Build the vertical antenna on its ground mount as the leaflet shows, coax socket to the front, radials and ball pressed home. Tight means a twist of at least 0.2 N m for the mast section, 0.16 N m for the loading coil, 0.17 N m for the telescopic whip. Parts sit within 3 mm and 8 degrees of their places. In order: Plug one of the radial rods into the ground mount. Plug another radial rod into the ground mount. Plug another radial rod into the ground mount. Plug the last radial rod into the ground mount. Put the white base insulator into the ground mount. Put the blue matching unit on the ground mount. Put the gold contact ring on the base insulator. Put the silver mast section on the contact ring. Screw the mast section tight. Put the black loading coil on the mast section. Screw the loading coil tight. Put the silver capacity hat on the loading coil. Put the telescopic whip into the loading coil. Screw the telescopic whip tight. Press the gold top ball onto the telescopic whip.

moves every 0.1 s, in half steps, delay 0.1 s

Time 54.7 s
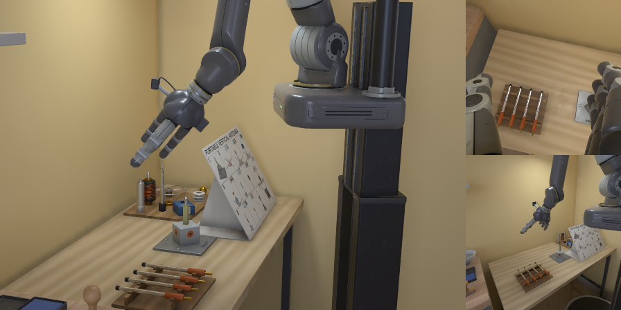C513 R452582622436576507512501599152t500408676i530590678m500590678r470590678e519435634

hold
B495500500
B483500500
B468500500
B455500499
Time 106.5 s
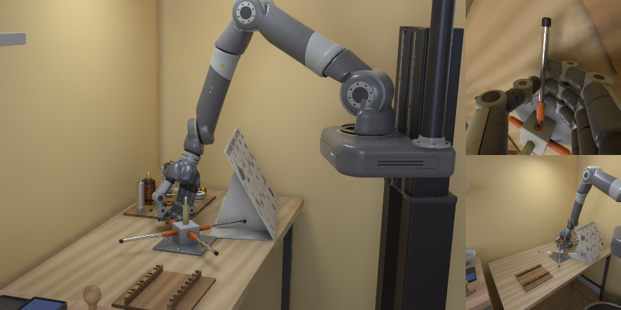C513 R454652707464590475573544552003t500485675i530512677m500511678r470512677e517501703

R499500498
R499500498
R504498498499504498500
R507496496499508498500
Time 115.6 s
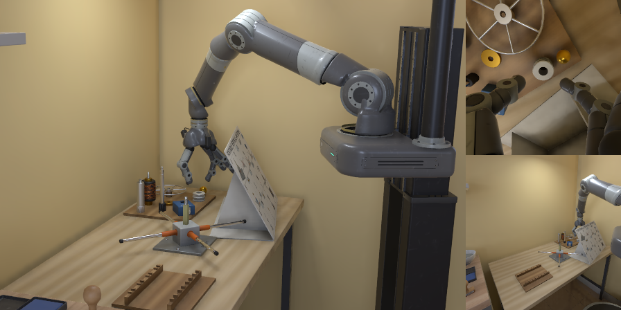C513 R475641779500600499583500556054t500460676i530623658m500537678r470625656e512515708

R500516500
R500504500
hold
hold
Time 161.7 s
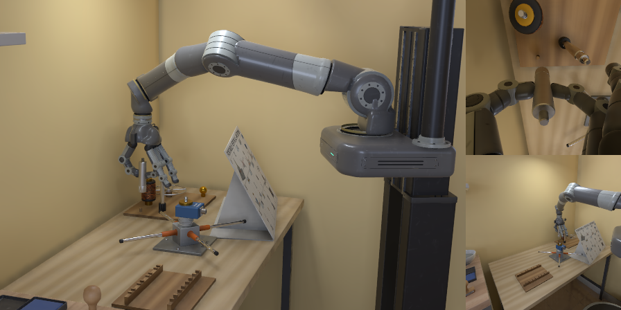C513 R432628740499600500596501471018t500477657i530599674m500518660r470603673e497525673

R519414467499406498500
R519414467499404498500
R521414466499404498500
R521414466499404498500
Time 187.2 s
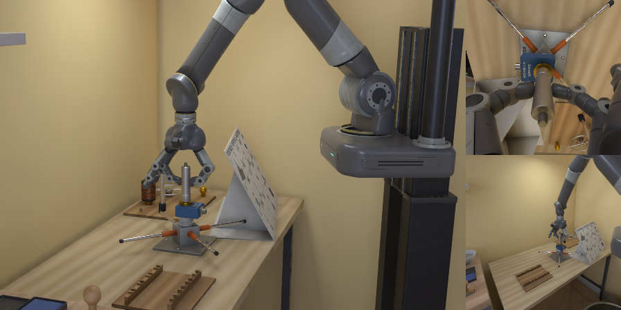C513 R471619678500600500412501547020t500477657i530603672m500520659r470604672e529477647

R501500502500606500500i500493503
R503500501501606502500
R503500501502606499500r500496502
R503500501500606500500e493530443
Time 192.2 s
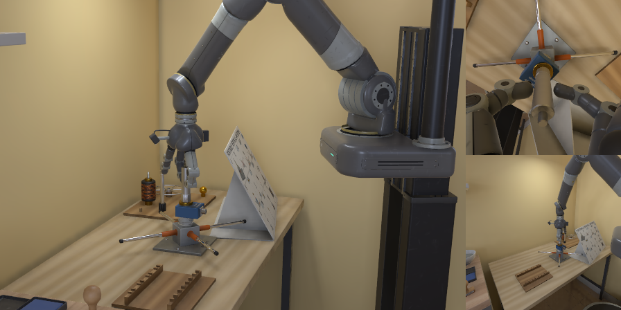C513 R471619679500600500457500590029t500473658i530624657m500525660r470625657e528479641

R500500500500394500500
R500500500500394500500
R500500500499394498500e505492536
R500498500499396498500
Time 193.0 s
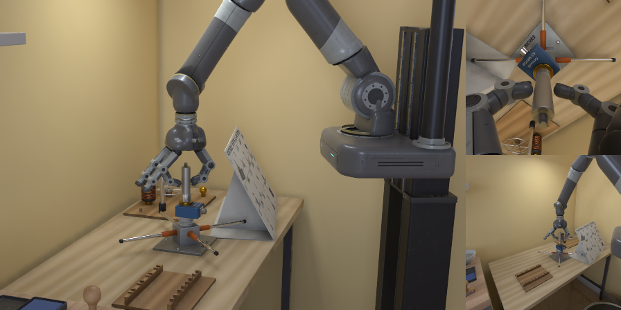C513 R471619678500600500420500440029t500473658i530624657m500525660r470625657e531474662

R502500499500394500500t500507500m500492500
R500500500500410500500t500504498i500498502m500493497r500498502
R498500501500486500500t500509495i500493506m500486492r500494505
R497500499500568500500t500514491m500478485r500493506e494502472
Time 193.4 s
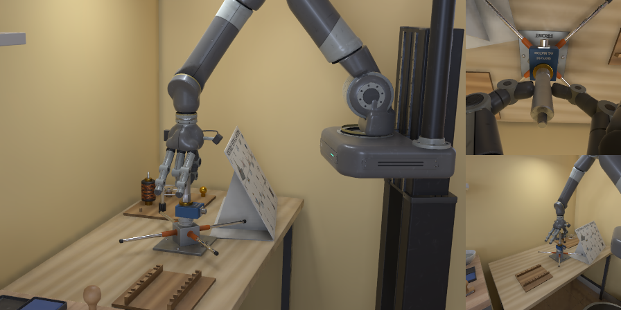C513 R471619678500600500476500403021t500476658i530624657m500520660r470624657e532473668

R497498499500604500500t500515491i500492506m500476485r500493506
R498496501500610500500t500517492i500492506m500475486r500492506
R498496501500608500500i500492506r500492506
R500498500500606500500t500517491i500492505r500492506
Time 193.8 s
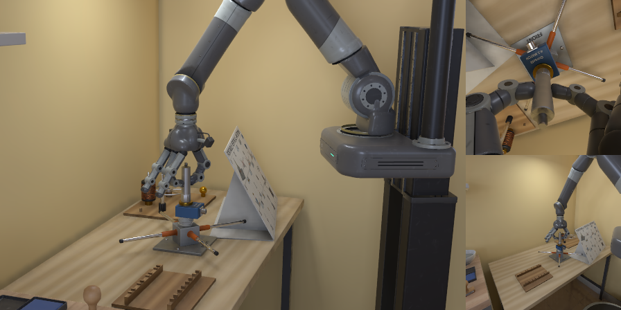C513 R471619678500600500421500439018t500478657i530615665m500519658r470617664e531474661

R500498500500608500500i500492505r500492505
R501498502500608500500i500492505m500474485e493510452
R501498502502606499500i500492505r500497502
R501498502502606499500i500492504r500496502
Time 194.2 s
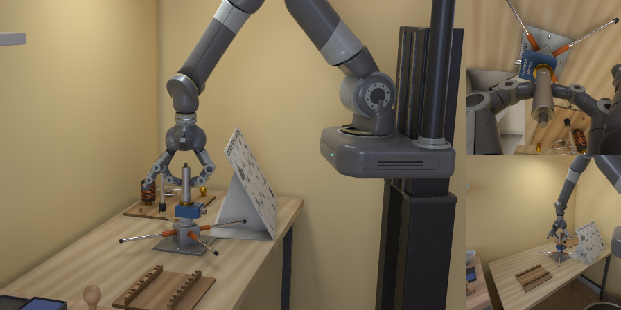C513 R471619678500600499402500518018t500478657i530606671m500519659r470606671e530475652

R501498502500606500500
R501498502500606500500
R503498501500606500500i500496502r500497502
R503498501500606500500r500496502
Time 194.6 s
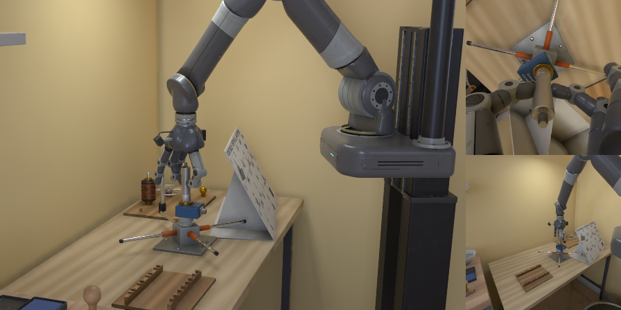C513 R471619678500600500447500585018t500478657i530598675m500519659r470602673e528479642

R503498501500606500500
R504498500500606500500m500474484r500499500e493530445
R504498500500606500500r500499500
R504498500500606500500r500498501
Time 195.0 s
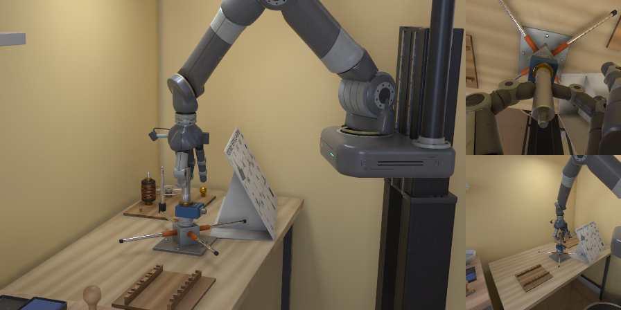C513 R471619679500600500526500596018t500478657i530595677m500519659r470598675e527484631

R504498500500606500500
R504498498500608500500r500497501
R504498498500608500500
R504498500501608502500
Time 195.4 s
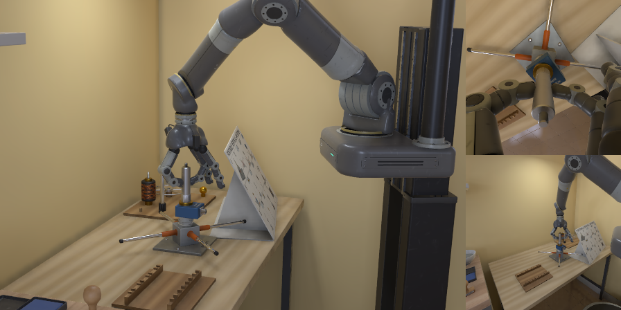C513 R471619678500600500589500546018t500478657i530595677m500519659r470596676e525493619

R502500504501608502500
R502500508500608500500
R504500512500608500500
R507500512500610500500
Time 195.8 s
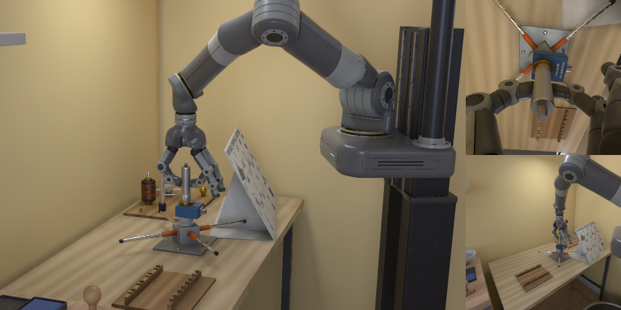C513 R470619676500600500590500456017t500478658i530595677m500518659r470595676e525508606

R509502513500610500500
R513502511500602500500
R518502513502562499500
R524502512501522497500
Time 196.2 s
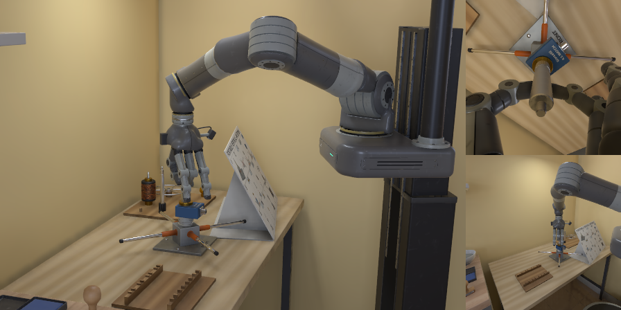C513 R468619676499600500540500408013t500478658i530595677m500514658r470595676e524518601

Rt500516490m500481487r500499500
hold
R504498500500500500500t500515490m500482488
hold
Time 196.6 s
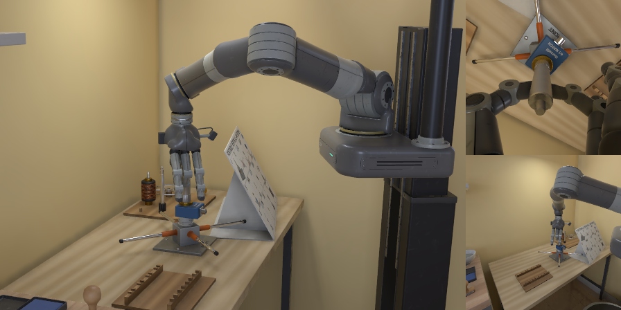C513 R467619677499600500532501405012t500479658i530595677m500514658r470594676e523520600

R508498503t500518490m500480488
Rt500516492m500486493
Rt500515493m500488495
Rm500487494
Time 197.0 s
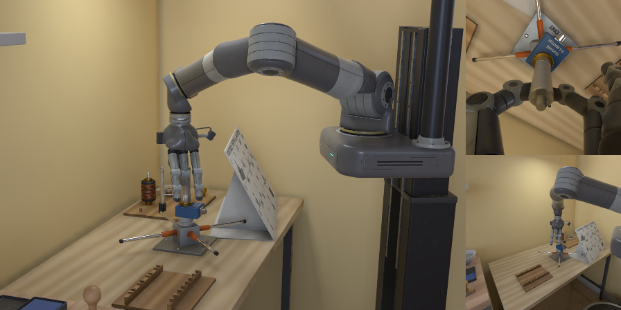C513 R466619676499600500531501405000t500485656i530595677m500504652r470594676e523520600

Rt500515492
hold
R503498501500500500500t500514491m500488492
Rt500513491m500489492
Rm500488491
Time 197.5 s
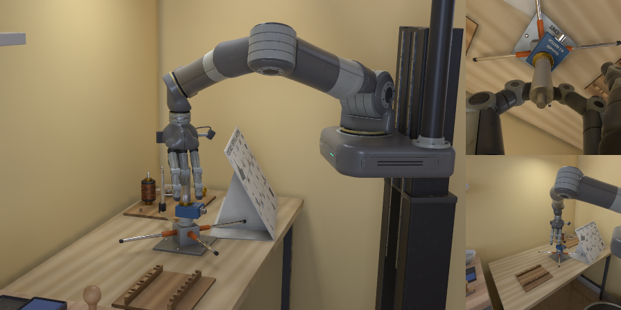C513 R466618676499600500531501405000t500486657i530595677m500504655r470594676e523520600

Rt500511491
Rm500489492
R500500500500500500500t500510492
Rt500509492
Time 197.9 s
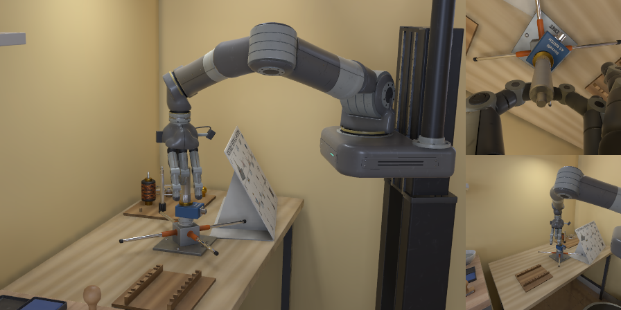C513 R466618676498600500531501405000t500487656i530595677m500505654r470594676e523520600

R503500501m500490492
hold
R508502503t500507493i500501499m500492493r500502500
R524506508499502498500t500498497i500510494m500502499r500511495
R536508513t500485503i500523486m500519505r500522488
R537506514500502496500t500479504i500522486m500528508r500518489
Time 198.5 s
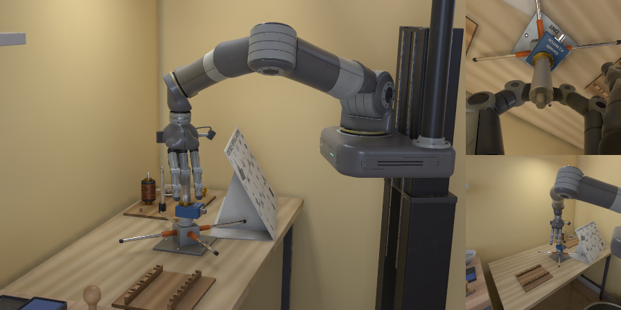C513 R466618676498600500531500405000t500485654i530599674m500506652r470600674e523519600

R535504515t500479505i500517489m500526508r500516489
Rt500480506i500511492m500513504r500513490
R530506527t500482506i500507494m500503501
R532504531502504499500i500504496m500499500
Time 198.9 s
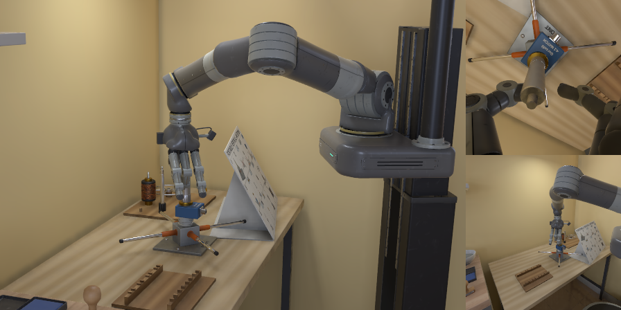C513 R467618674500600499532500405032t500476654i530620661m500532660r470619662e524519600

Rt500489505m500498500
R502500499t500502501
R497502495t500506499m500498500
R498500496t500507498
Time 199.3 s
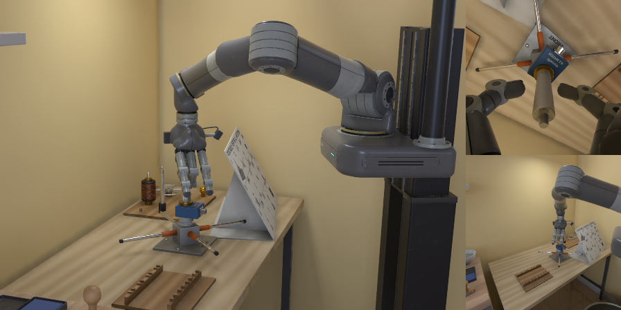C513 R471619679500600500530500404045t500462660i530624657m500530660r470624657e523519601

hold
Rt500505499m500496500
Rt500501499m500498499
R502500504500490500500t500506498i500498502m500490496r500498502
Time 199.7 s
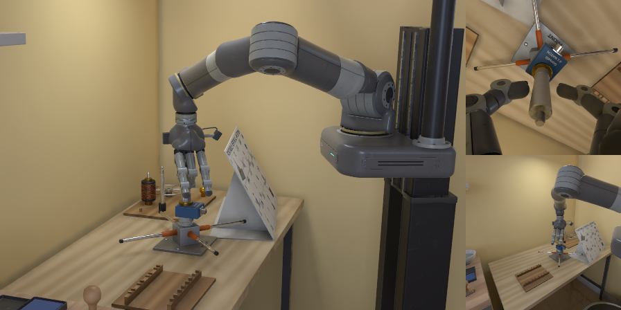C513 R471619678500600500530500404035t500469658i530624657m500528660r470624657e523519600

R500500500500452500500t500503500i500501500m500498500r500500499
R498500496498418501500t500505498i500498502m500492497r500499501
R498500496498406501500t500498501i500501500m500502502
R501500497500406500500t500500501r500504496
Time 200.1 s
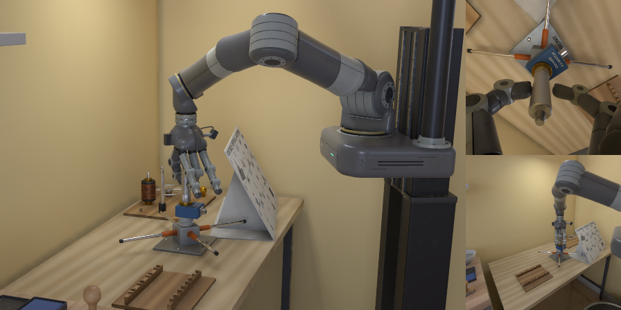C513 R471619677500600499567500426025t500473657i530624658m500522658r470622660e524510605

R502498499500408500500r500503497
R500498500500408500500m500502501
R501500502500408500500t500501500r500503497
R500500500502408499500t500507500m500494500r500503498
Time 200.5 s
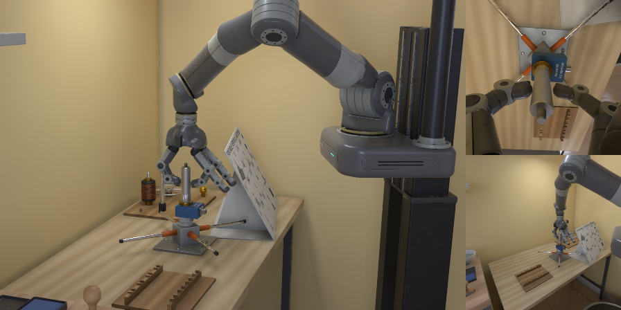C513 R471619677500600499598500481029t500472658i530625657m500524660r470622659e525502611

R500498500500408500500t500502500m500499500
R500498500500432500500t500506497i500496503m500491496r500500499
R499500503500504500500t500510494i500493506m500483490r500494505
R499500498500568500500t500516491i500493506m500474484r500492506
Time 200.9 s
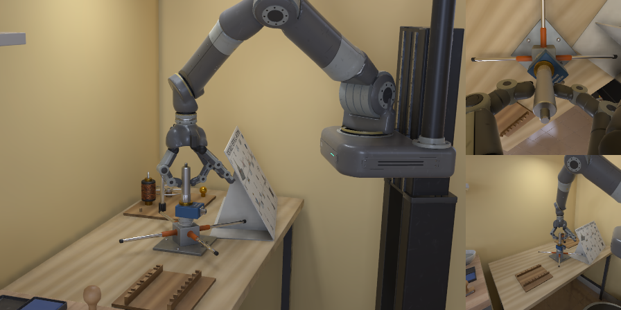C513 R471619678500600500590500544023t500476658i530624657m500522660r470623658e526493619

R498500496500592500500t500515492i500492506r500492506
R498498501500596500500t500516493i500492506m500475486r500492506
R500500504500596500500t500516492i500492506m500475486r500492505
R500500504500596500500t500517491i500492505r500492505
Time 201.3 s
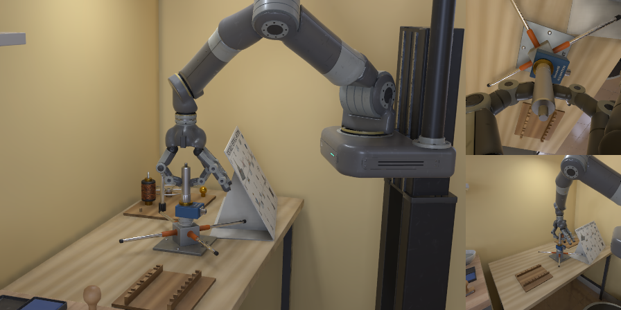C513 R471619677500600500599500486017t500478657i530615665m500519658r470615665e525501611

R504502507500598500500i500492505r500492505
R507502510500598500500t500517490i500492505r500492505
R513502511499596498500i500492505r500492504
R517502511499586498500i500492504r500492504
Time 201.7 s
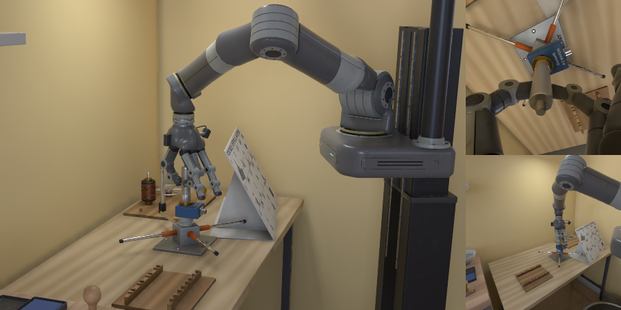C513 R468619675499600499558500418010t500479658i530604672m500512657r470604671e524515602

R523502513501550497500t500515491i500495502m500485490r500493504
R528502510t500513492i500497501m500489493
Rt500516492i500496501m500487494r500496502
Rt500515493m500490496
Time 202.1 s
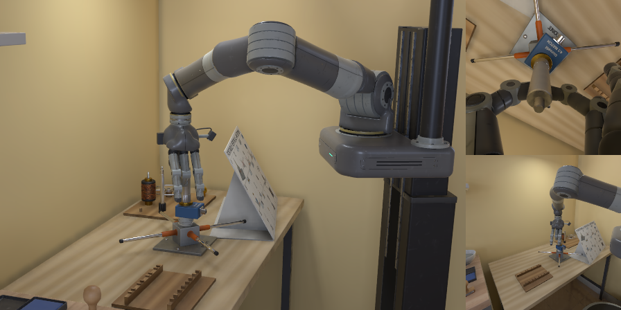C513 R467619676499600500532500405004t500481657i530598675m500507654r470596676e523519600

R505496502500500500500t500513494i500497501m500491497
Rt500514493m500490496
Rt500513494m500491496
Rt500510495m500493497
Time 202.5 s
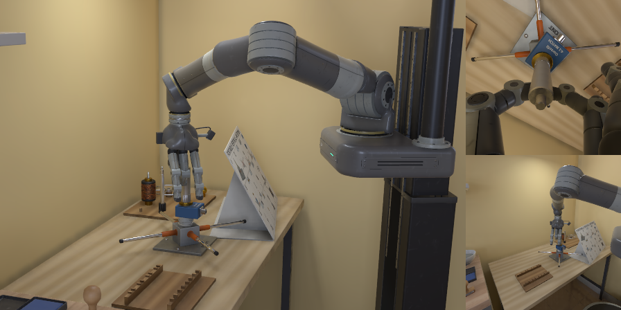C513 R466619676499600500532500405000t500485657i530594676m500504654r470594676e523519601

R502498499500500500500
R502500499
hold
Rt500508495m500493496
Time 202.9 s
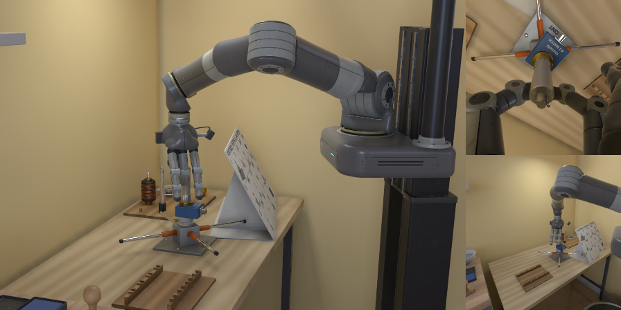C513 R466618676499600500533500406000t500487657i530594676m500505655r470594676e523519601

R500500500500500500500t500507495
Rm500494496
hold
Rt500506495m500495496
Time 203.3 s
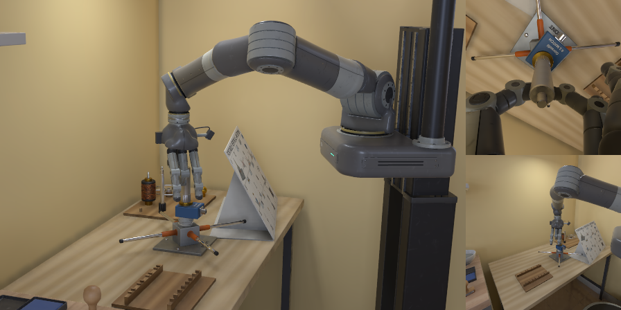C513 R466618676500600500533500406000t500487657i530594676m500505655r470594676e523519601

hold
R513502502500504500500t500502496i500504498m500498498r500504498
R530504505500508500500t500493500i500514493m500510503r500515492e507512487
R533504507t500483502i500524486m500522506r500523487e506516486
R532502510501504497500t500481503i500521487m500525506r500521487
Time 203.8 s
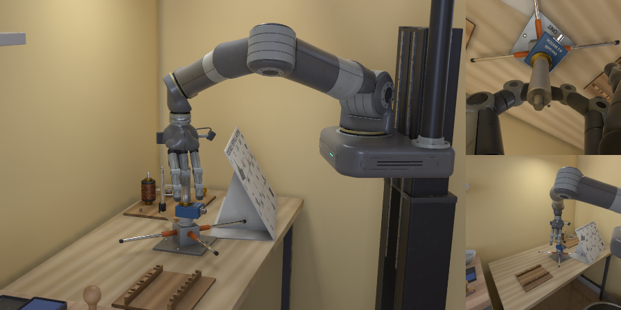C513 R466619675499600499531500405002t500483655i530602672m500509655r470602672e523520600

R531502515t500482504i500515489r500515489
R529502521502506499500t500484505i500510492m500508501r500510492
Rt500485505m500502500
R527502526t500485506r500504497
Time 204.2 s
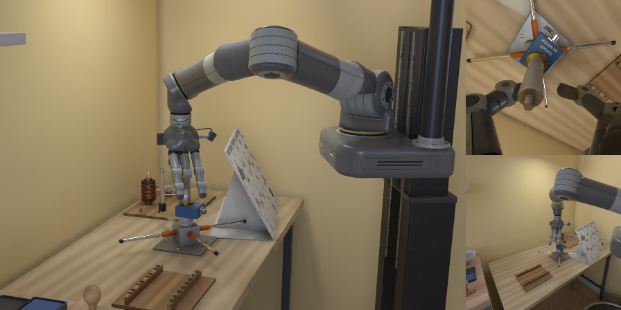C513 R467619674499600499531500405032t500475655i530622659m500530660r470623659e524521599

Rt500490505
Rt500497503
Rt500510497i500497502m500493497r500498502
R504500498498476501500t500518493i500494505m500483492r500495504
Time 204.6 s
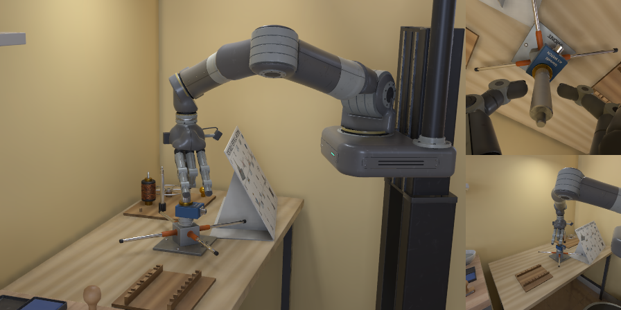C513 R471619678500600500529500404037t500468658i530623658m500529659r470625657e523521599

R515500503500430500500t500502500i500501499m500496501r500500499
R522498511500402500500t500501500i500502499m500499501r500501499
R517498511500394500500t500502499i500496504m500499501r500494504
R509500513502392499500t500500501i500502499m500503502r500502499
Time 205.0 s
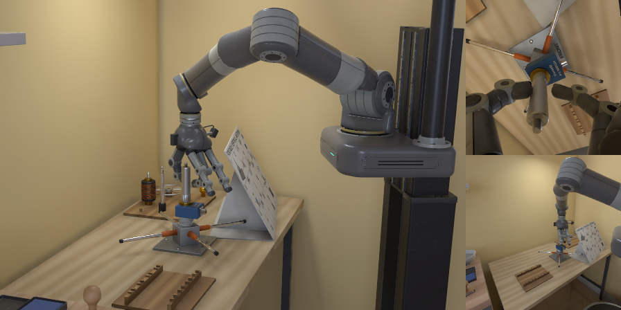C513 R474619679500600500575500434027t500472658i530624658m500522658r470624658e524513603

R504502512502390499500t500501500
R504500507500390500500
R502500499499388498500
R501502493499386498500t500503499i500501499
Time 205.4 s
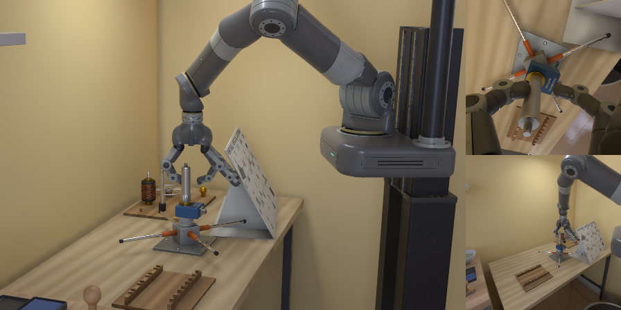C513 R474619684499600500599501512031t500470659i530624658m500524660r470624658e524499614

R502502483499386498500t500505498r500501499
R508502477500384500500
R516504471500382500500t500506498
R527504465499380498500t500509499m500493500
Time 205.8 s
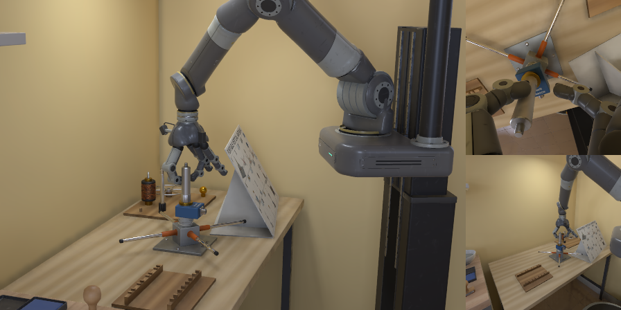C513 R470619687499600500558501582030t500471659i530625657m500524660r470623658e524489627

R539502463501378497500t500502499m500498500
R514494497501520502500t500499499m500499499 B500500500
hold
R519490501t500495500m500503500r500502498
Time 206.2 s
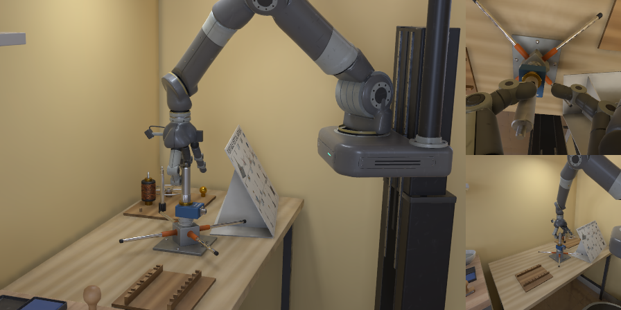C513 R467619686501600500533500594022t500476658i530625657m500522660r470623658e523486634

R512496496
Rt500499499m500502501
R509496495t500494499m500507501
R503498496t500487500m500512502
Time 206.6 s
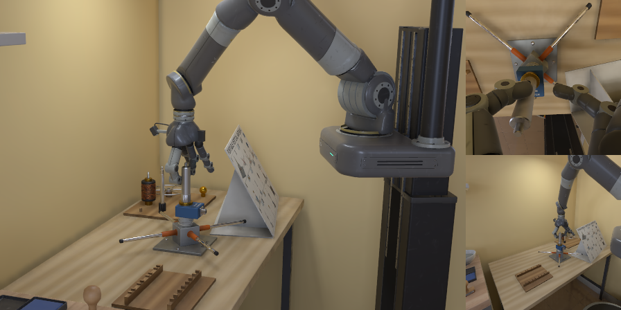C513 R468618687499600500539500592030t500472659i530625657m500525660r470623659e524487633

R496498497t500486500r500503497
R491498500t500487500
R488498502t500492500
Rt500500501
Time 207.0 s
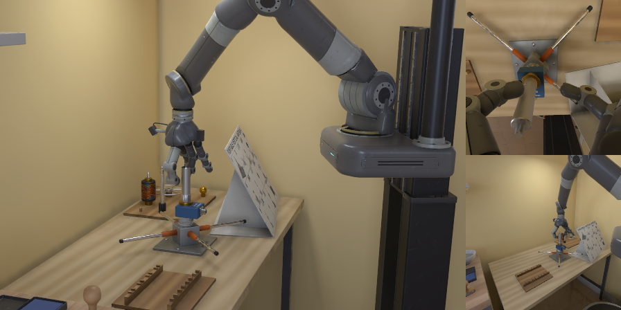C513 R467618687499600500538500592053t500459658i530625657m500535662r470623659e523487633

R498500501t500504501
hold
hold
Rt500500502m500502502
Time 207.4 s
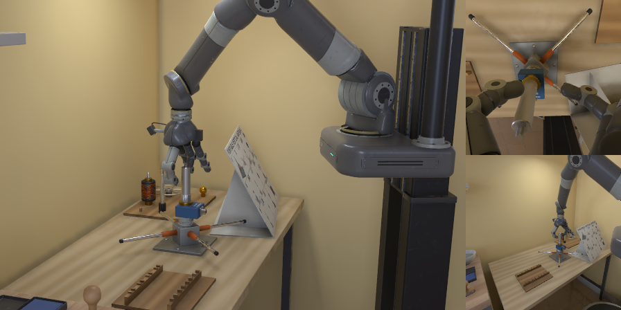C513 R466618687499600500538501593051t500461659i530625657m500536662r470622659e523487633

Rt500490511m500512510
Rt500469518m500532517
Rt500458516m500541515
Rt500461508m500536507
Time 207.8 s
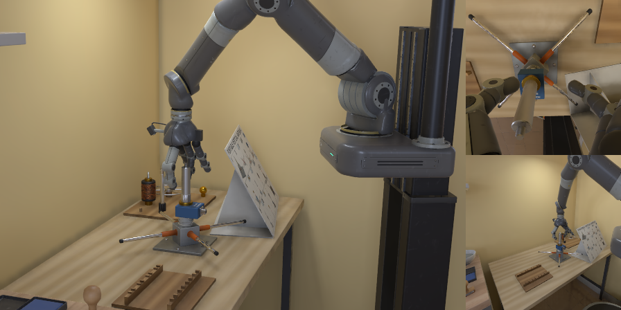C513 R466618687498600500538501593089t500445674i530625657m500557676r470622659e523487633

Rm500522501
Rt500484497m500513498
Rm500507499
hold
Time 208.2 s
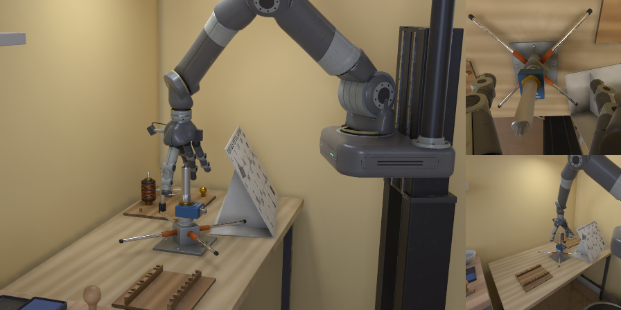C513 R466618687498600500538501593152t500411677i530625657m500588679r470622659e523487633

R502498499500492500500t500506500m500492500r500502498
R503494496500476500500t500511500m500488500
R504486491500462500500t500511500m500489500
R506480486502454499500t500509499m500490499
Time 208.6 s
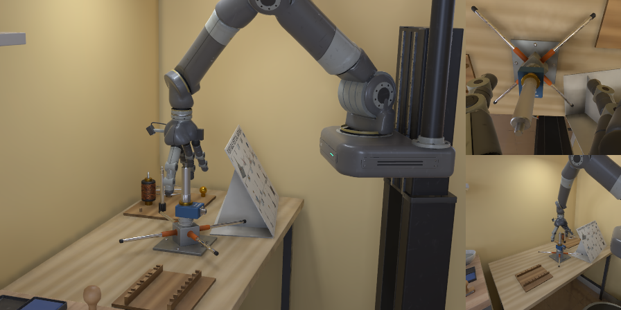C513 R467617686498600500526500597140t500417677i530625657m500580679r470622660e523486634

R510476481502448499500t500507499m500489499
R511472478501442497500t500507500m500489500
R512470480499436498500t500507500m500488500
R510474481499434498500t500507500m500487500
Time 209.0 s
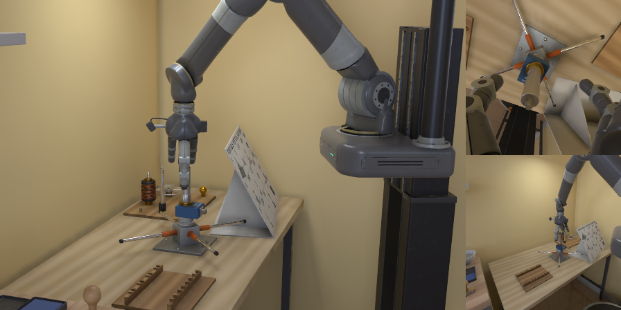C513 R469611682499600500483499599119t500425676i530625657m500568678r470621660e529479637

R508478485499430498500t500507500m500488500
R505484488501428497500t500508499m500488500
R503490494499426498500t500508499m500488500e513486520
R503496496499426498500t500509500m500488500e508490523
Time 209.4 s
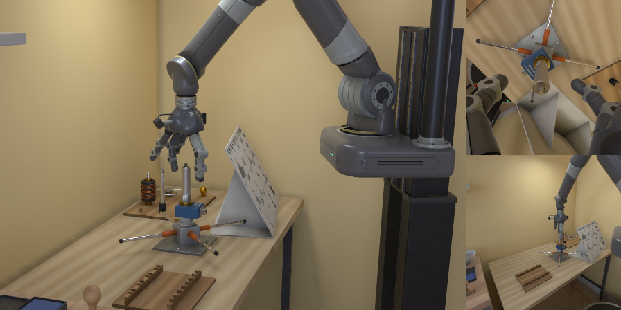C513 R470607679500600500434500575097t500433676i530625657m500553678r470621660e535473643

R500500500500426500500t500509500m500488500
R499500503500426500500t500510500m500488500
R501500502500426500500t500510500m500488500
R502500499500428500500t500510500m500488500
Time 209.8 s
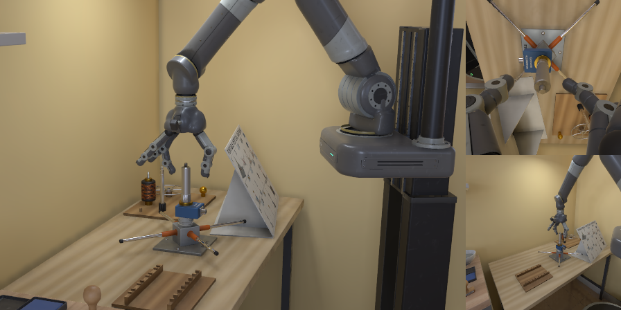C513 R471607679500600500402500518070t500445676i530625657m500537678r470621660e537470651

R500500500500432500500t500511500m500495500
R498498501500436500500t500512500m500495500
R500500500499440498500t500512500
R500500500499444498500t500512500
